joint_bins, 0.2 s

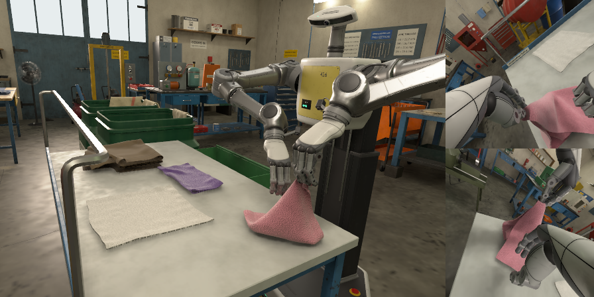R joints 87 10 -96 101 44 -46 63, 466 277 888, 0 1 -100, 38 92 1, 38, tips 14 23 134, 25 78 135, 6 77 135, -11 78 131. L joints 45 105 -63 135 54 -49 69, 507 445 986, -8 -1 -100, -99 -11 8, 0, tips 19 -51 132, 28 -62 136, 5 -57 134, -11 -54 132. Torso joints 719. Base. Camera 977 976 1236, -40 -88 -26, -92 40 4

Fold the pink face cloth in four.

126 122 127 121 127 128 128 95 128 128 128 128 128 128 128 128 128 128 128 128 125 127 126 126 124 131 129 0 128 128 128 128 128 128 128 128 128 128 128 128 128 128 128 128
